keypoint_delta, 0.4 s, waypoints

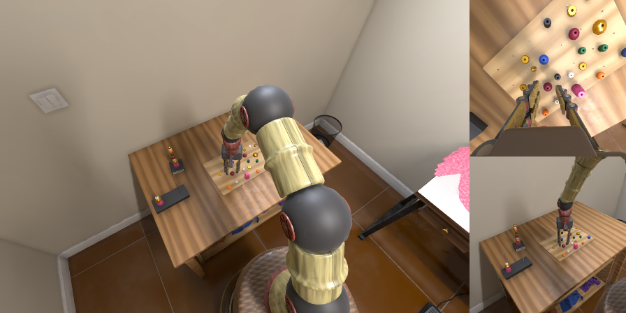R -10 921 577, 0 100 0, 100 0 -5, 37. Base. Camera 977, 0 81 58, 100 0 0

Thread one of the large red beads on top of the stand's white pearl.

R501523499 B500500500
